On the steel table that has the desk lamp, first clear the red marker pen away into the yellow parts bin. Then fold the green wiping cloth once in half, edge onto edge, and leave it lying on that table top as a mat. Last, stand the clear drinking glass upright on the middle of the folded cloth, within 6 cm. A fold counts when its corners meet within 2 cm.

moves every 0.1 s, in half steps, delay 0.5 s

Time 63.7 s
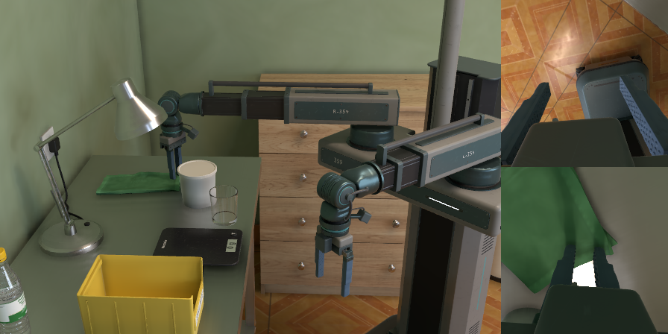C525 R434714693500600500556500583020e460651690 L544714544500600500444499583080e564651558

R502472500e502476500 L502474500e500476500
R504456501e502462500 L502458500e500462500
R504444501e502456500 L504444501e500456500
R502436500e500454500 L504436501e500454500
R502438500e500454500 L502438500e500454500
R502438500e500454500 L502438500e500454500
R502440500e500454500 L502440500e500454500
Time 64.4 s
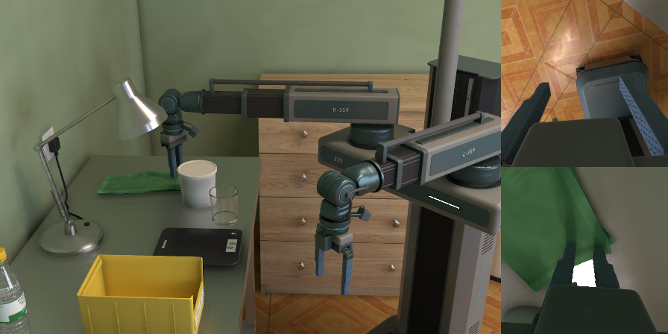C525 R435712693500600500556500583020e460649691 L544712544500600500444499583080e564649558

R502442500e500454500 L502442498e500454500
R502450500e500454498 L502450498e500454500
R502466500e502470498 L502468500e500470500
hold
L502500500
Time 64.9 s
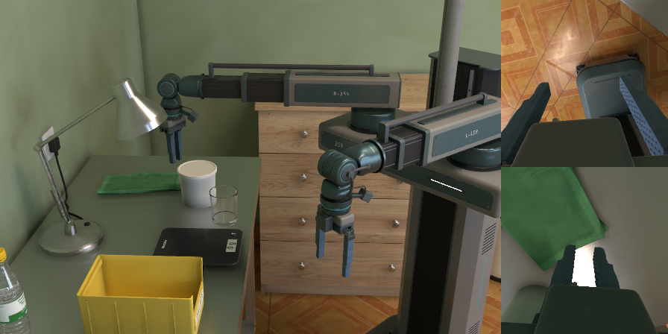C525 R435699694500600500556500583020e461637691 L544699544500600500444499583080e565637559

hold
hold
R500496500502500498500
R498496500505500497500
hold
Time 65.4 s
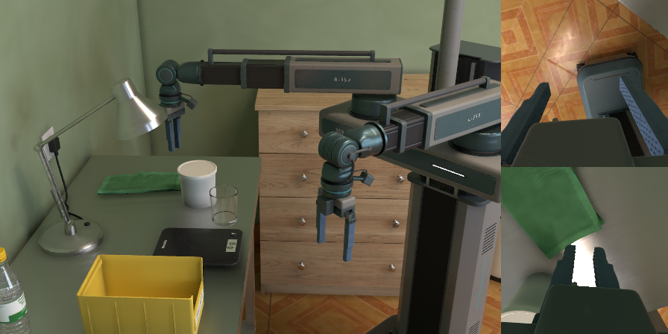C525 R435690694500600500556500583020e460628691 L544690544500600500444499583080e564628559

hold
hold
R502500500 L502502500
R502512500e502516498 L502514500e500516500
R502530500e502532498 L502530500e500532500
